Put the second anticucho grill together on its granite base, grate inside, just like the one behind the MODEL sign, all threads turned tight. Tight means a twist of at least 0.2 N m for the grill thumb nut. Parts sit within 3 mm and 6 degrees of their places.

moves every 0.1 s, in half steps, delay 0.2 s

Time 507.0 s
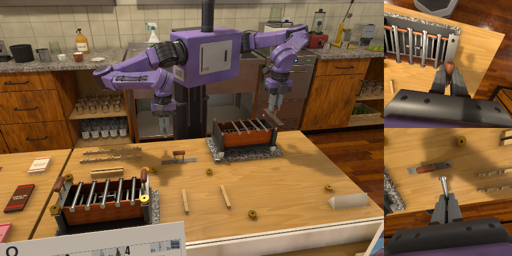C530 R477631472499600500401499483009e404588511 L584614483500600501598500518016e624552556

R623468512e582318380 L502500501
R621468512e607320404
R635468516e634352416
R645466516
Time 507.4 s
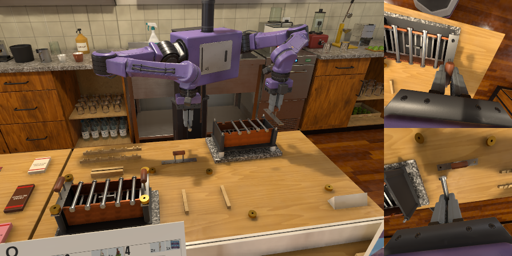C530 R500626474498600499402498482009e418558487 L584614482500600501598500518016e624552556

R651468518
R641478517
R618494515
R582510511
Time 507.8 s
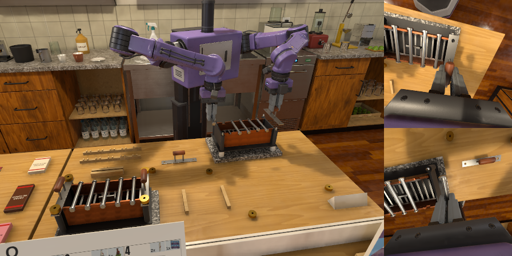C530 R522621476499600499402498483009e438543478 L585614482500600501598500518016e624552556

R546520505
R520518502
hold
hold
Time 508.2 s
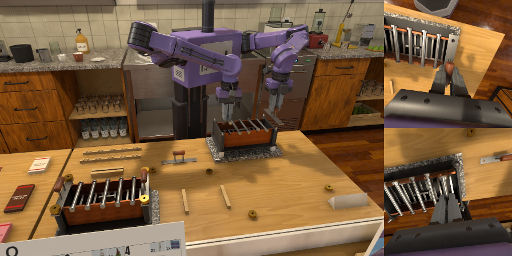C530 R536623478500600500402500482009e457541473 L585614482500600501598500518016e624552556

hold
R501506498
R501514498
R499526498502498501500
R500534500
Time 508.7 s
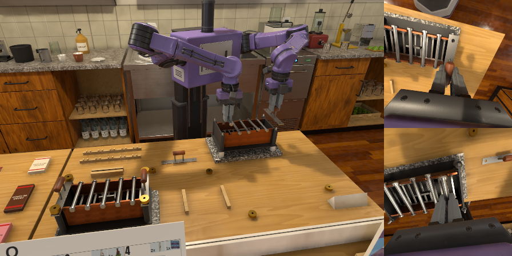C530 R536624478500600499402500483009e457541473 L585614483500600501598500518016e624552556

R500534500
R500530500
R500522500
R500518500
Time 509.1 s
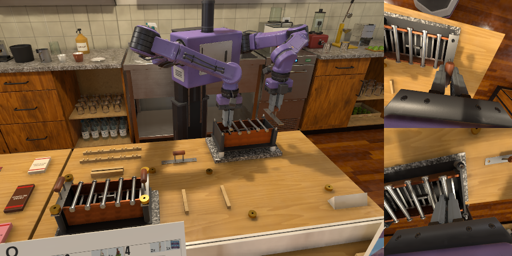C530 R536630478500600500402500482009e458543471 L584614482500600501598500518016e624552556

R500516500
R500516500
R500512500
R500508500
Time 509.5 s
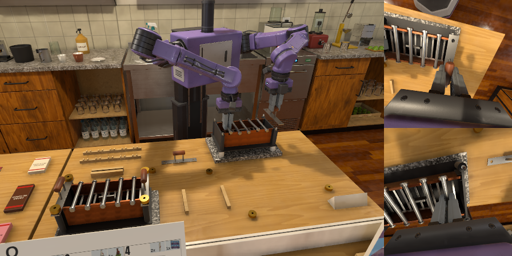C530 R536634478500600500402500482009e460545471 L584614482500600501598500518016e624552556

hold
hold
hold
R500500500500500500510 L498504506
R500498500 L497512510
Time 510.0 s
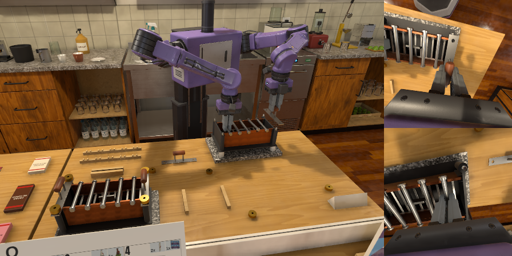C530 R536635478500600500402500482009e460545470 L584614483500600501598500518016e624552556

R498486499 L495520517
R494472498500496500521 L495526519
R479458492500482500500 L495528517
R463454485500466500500 L497524512
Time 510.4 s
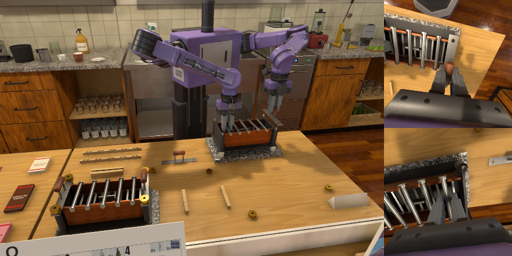C530 R536633477500600500402500482033e459545471 L584616484500600501598500518016e625553557

R440464477500448500500 L496522505
R422480467500434500500 L498520501
R410494464500424500500 L498518501e502514499
R409500462499420502500 L500516500e502514499
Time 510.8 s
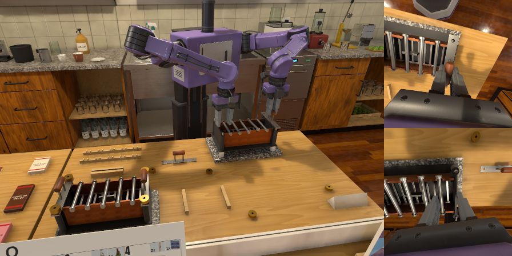C530 R529626474500600500408500460040e447543474 L583621486500600501598500518016e626554557

R407504461499418502500 L500512500e502514499
R407508461499418502500 L500512500e501508498
R408512459501418502500 L500514500
R408516459501418502500
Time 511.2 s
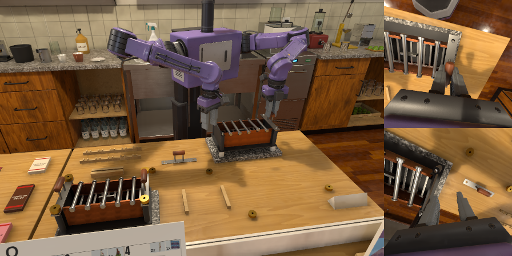C530 R514626468501600500433500426040e435546479 L583622486500600501598500518016e626556557

R410520460499418502500
R413524461499422502500e428598548
R426534467499432502500
R441542475501448502500
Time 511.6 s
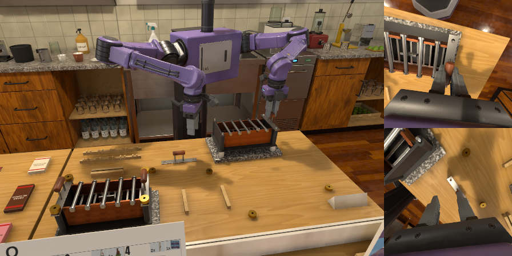C530 R498628461501600500478500403040e420555487 L583622486500600501598500518016e626556557

R461542483501468504500
R480534490499484504500
R493520496
hold
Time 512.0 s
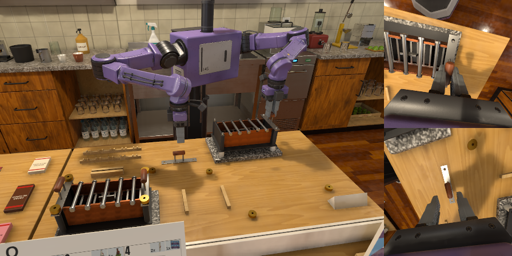C530 R486635457500600500513500401040e411572494 L583622486500600501598500518016e626556557

hold
R501502498500500500500
hold
hold
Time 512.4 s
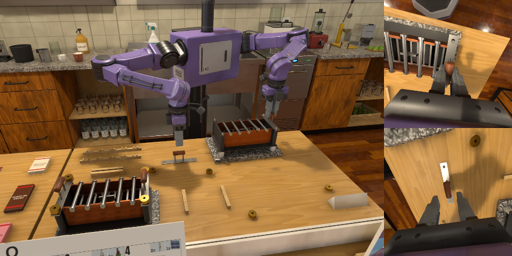C530 R486637457500600500515500401040e411573494 L583622486500600501598500518016e626556557

hold
hold
R503500497
hold
hold
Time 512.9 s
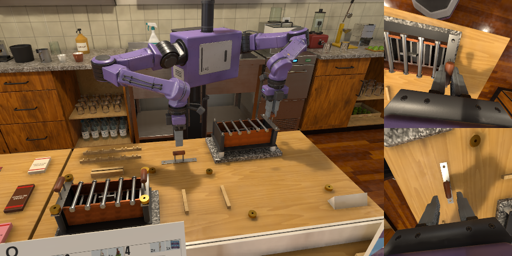C530 R486637456500600500515500401040e411573494 L583622486500600501598500518016e626556557

hold
R501512498 L500510500
R501526498 L500508500
R500548500 L500506500
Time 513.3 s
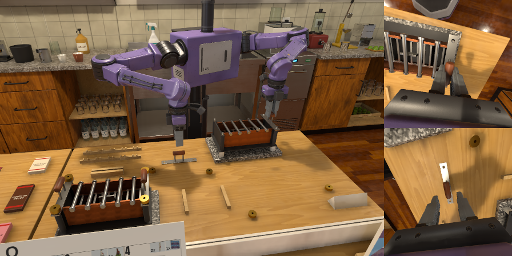C530 R486637456500600500515500401040e411572494 L583622486500600501598500518016e626556557

R500564500 L501502498
R499568502
R499562502
R499544502 L500504500
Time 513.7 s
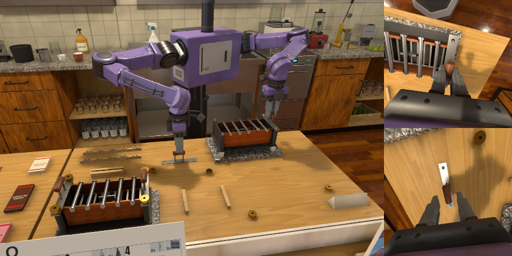C530 R486647456499600500515500401040e414568491 L583623486500600501598500518016e626556557

R500528500 L499504502
R500512500 L499506502498500499500
L500506500
L502506501
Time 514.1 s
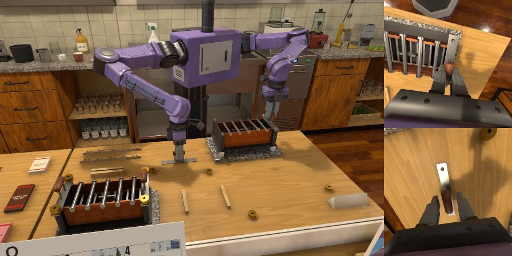C530 R485654456500600500515500401040e416565489 L583623486500600501598500518016e626556557

hold
hold
R502500501502500501460
hold
hold
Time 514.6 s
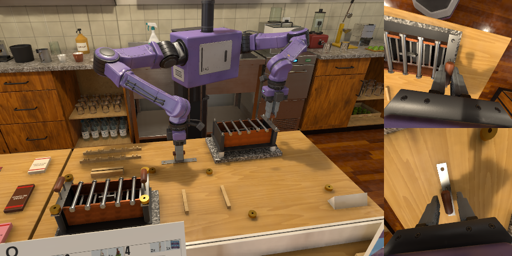C530 R486654457500600500515500401035e416565489 L583623486500600501598500518016e626556557

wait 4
R500500500
hold
R499500502
hold
hold
R500500500
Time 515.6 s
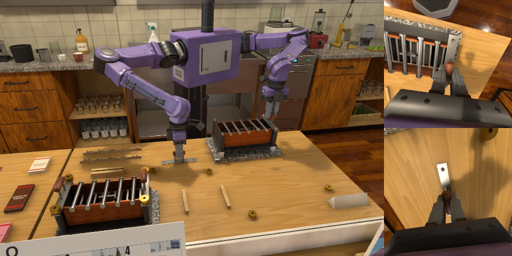C530 R486654457500600501515501401017e416565488 L583623486500600500598500518016e626556557

hold
R500498500 L500506500500500500515
R504486501500504500500
R507466504500508500500 L500504500
R520434510500522500500 L502486501
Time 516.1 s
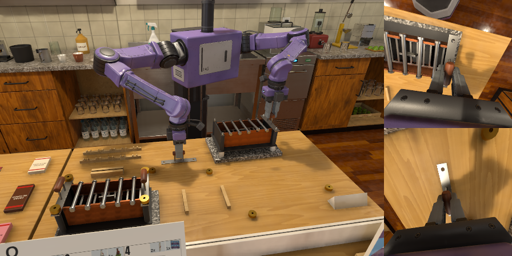C530 R486653457500600501514501401017e416565489 L583624486499600501598501518031e626557557

R532406518500536500500 L499468502499500498492
R548384528500552500500 L494438500e495474503
R559374533500564500500 L482420499496500499500
R566374538499572502500 L456420494494500500500
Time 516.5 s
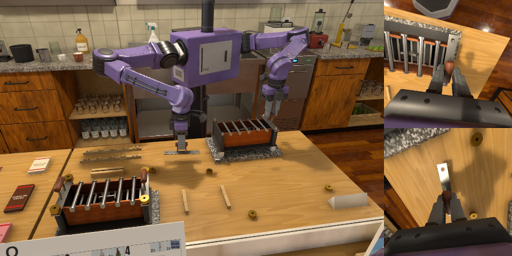C530 R491639459500600500495500400017e415564490 L583619486500600500598500518023e626554557

R570382541499574502500 L430444490490502499500
R573398542500578500500 L416494489490502499500e465488469
R573414542501580498500 L418544487490500497500e469516464
R575438542502580499500 L443578490492500498500e480538467
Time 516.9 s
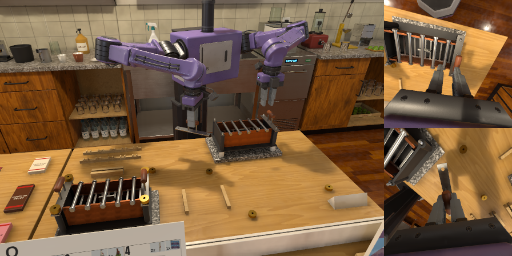C530 R501619465499600500457499410017e420554487 L575609485501600496598500518023e623548556

R577458543502580499500 L468588495
R577480543500580500500 L488570499
R576494540500578500500 L496548501498500501500
R564512537501568498500 L498532501
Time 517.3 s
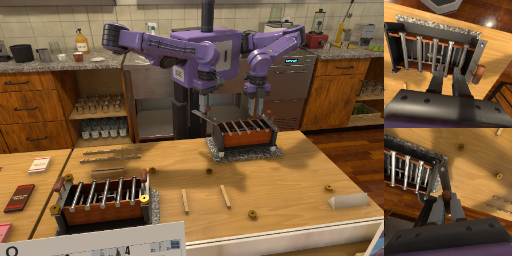C530 R516608474499600500416499446017e434540482 L565623483502600492598499517023e618554550

R552528529501554498500 L499528502
R532534518501536498500 L500534500
R518530509501520498500 L500540500e503526497
R507518504 L500534500
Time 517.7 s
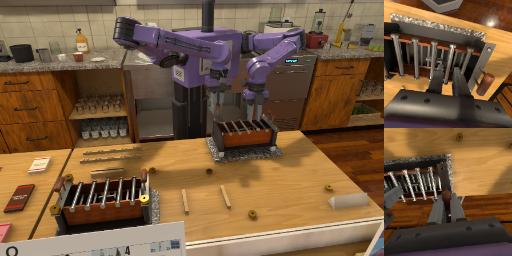C530 R525611479499600500403499477017e442537479 L565627483502600491598500517023e618556550

L500524500
L500512500
L500504500500500500477
hold
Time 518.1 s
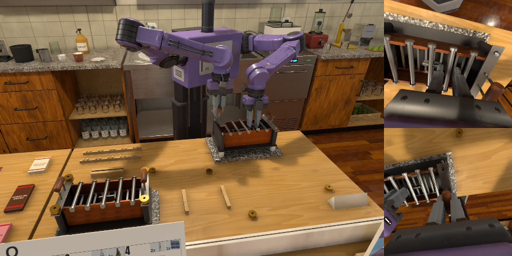C530 R526614479500600500402500482017e445538477 L565633483501600492598500518023e618559549

L500500500
hold
hold
hold
hold
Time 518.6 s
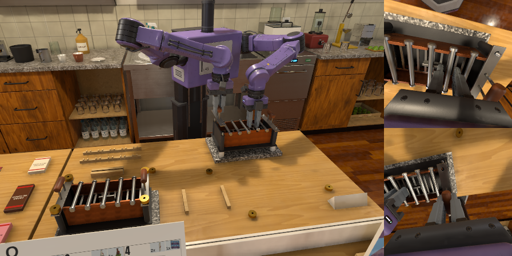C530 R526614479500600500402500482017e445538477 L565633483501600492598500518023e618560549

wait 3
R502504494
R503512490 L501498498
R502520484
R503526482 L501496498
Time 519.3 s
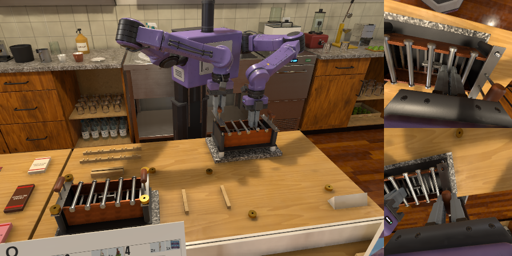C530 R526615479500600501402500482017e445538477 L565633483502600492598500518009e618560549

R502526484
R502524492
R503520497 L500500500
R500518500 L500500500502500501500
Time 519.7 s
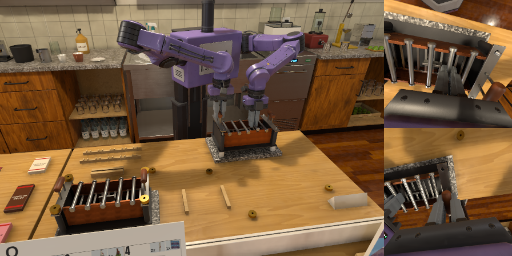C530 R527619476500600501402500482017e447539476 L565633483501600492598500517009e618559549

R500518500 L500502500506500502500
R500518500 L500502500508500502500
R500514500 L500502500508500502500
R500510500 L499504502508500500500
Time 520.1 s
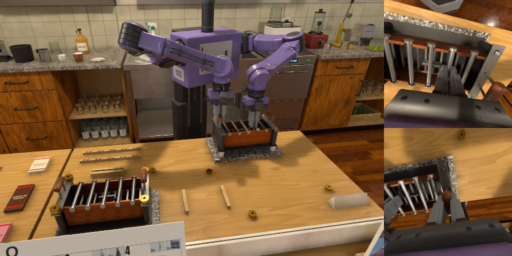C530 R527623476500600500402500482017e447540475 L565633483501600494598500517009e618560548

R499504502 L499504502508500500500
L499504502
L500504500504500501500
hold
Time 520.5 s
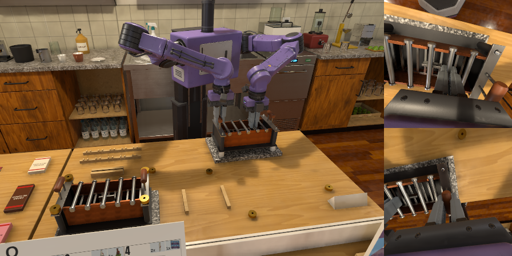C530 R527624476500600500402500482017e448541475 L565634483500600499598500517009e616560547

hold
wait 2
R500502500499500502515
hold
hold
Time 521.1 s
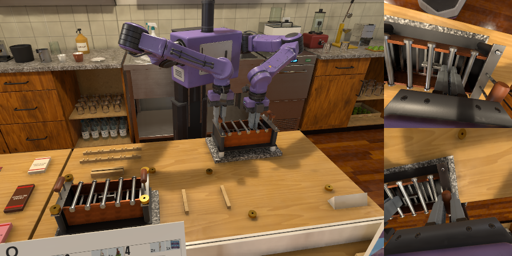C530 R527624476500600500402500482017e448541475 L565634483500600500598500517009e616560547

hold
R499492502 L500500500500500500510
R499480502
R494456498501504498500 L500494500
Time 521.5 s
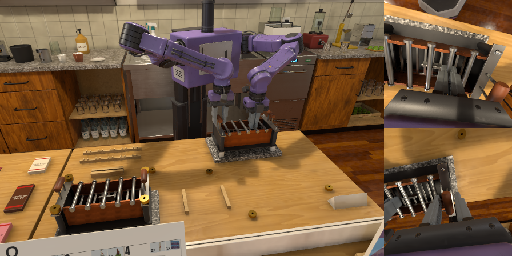C530 R527624476499600500402499482032e449541475 L565634483500600500598500517009e616560547

R487428496500508500500 L499480502
R466412488500516500500 L505452504500500500525e506480508
R439412481500526500500 L512420503500498500500e508462515
R409434470500540500500 L526394505e516450525
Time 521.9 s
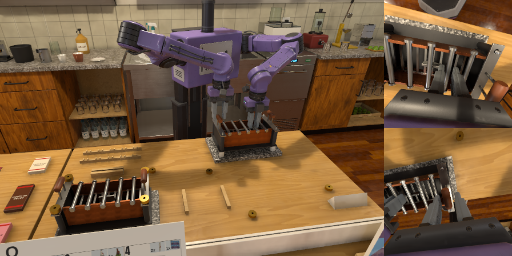C530 R526618475500600500401500484032e446539477 L565633483500600500598500517019e616560547

R386462461500550500500 L541380510500496500500e519438535
R377492459499554502500 L563380514500494500500e529442546
R382520460499552502500e401616540 L584394520500492500500e536450556
R403534468499544502500e426624533 L607416524502490501500e544466565
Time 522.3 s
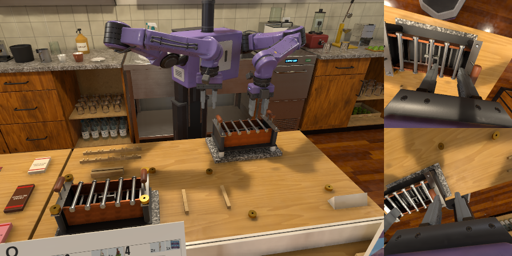C530 R512605471501600500400501505032e429542484 L569617484500600499598500519044e619552551

R430538476501532502500e453602526 L627442530502488499500e549482568
R458530486499520504500 L639466531502486499500e551496571
R481516495499510504500 L645484533502486499500e551508571
L648496534500486500500e547514569
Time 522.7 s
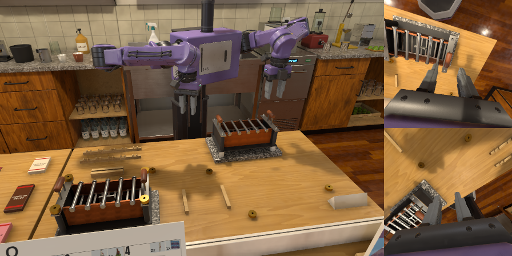C530 R493610464502600501406501534032e413565492 L589600488500600499597500525044e629545565

R498500499 L646504535500486500500e542520564
L642520534500486500500e537528558
L634538532502486499500e532534549
L623564529502488499500e528542541
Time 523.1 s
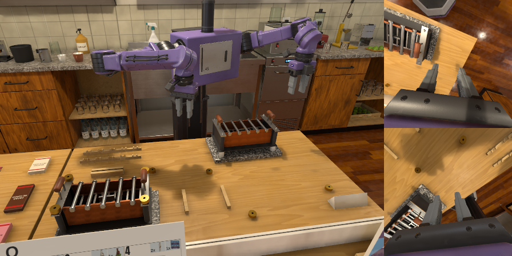C530 R492611464500600500407500536032e413566492 L611599494499600499595501532044e635547574

L607588524501490498500e524550532
L586612520500492500500e520556524
L566626515501494498500e515560515
L547634511501496498500
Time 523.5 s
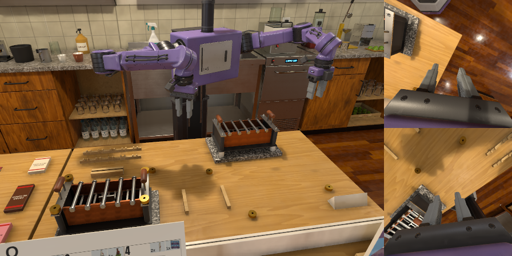C530 R492611464500600500407500536032e413566492 L634608499499600500592501540044e640554582

L535636508499496498500
L525620507
L519590505498498499500
L510554503e501528496
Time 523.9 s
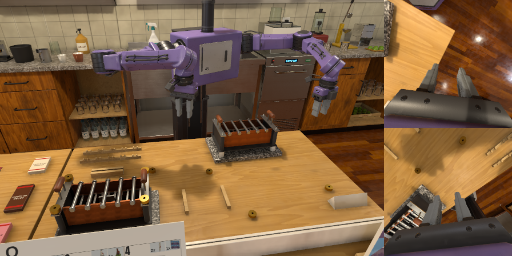C530 R492611464500600500407500536032e413566492 L644631501500600501591500543044e642564584

L504526499
hold
hold
hold
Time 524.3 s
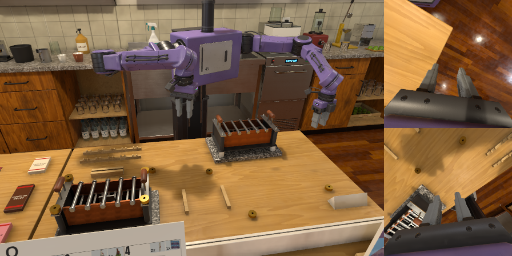C530 R492611464500600500407500536032e413566492 L647644502500600500590500543044e642570583

hold
B502500495
B506500485
B511500472
